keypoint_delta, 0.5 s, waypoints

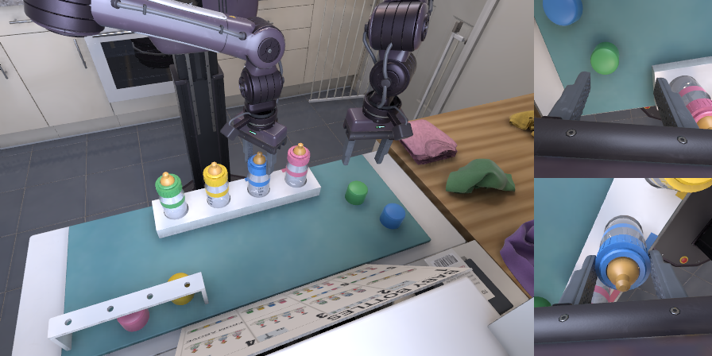R 0 530 538, 0 100 0, -80 0 60, 53. L 230 486 517, 0 100 0, -100 0 -9, 66. Base. Camera 670, 2 73 68, 100 -3 0

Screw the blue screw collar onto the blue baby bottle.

R500504499430500482567500520 L500500499 B500500500
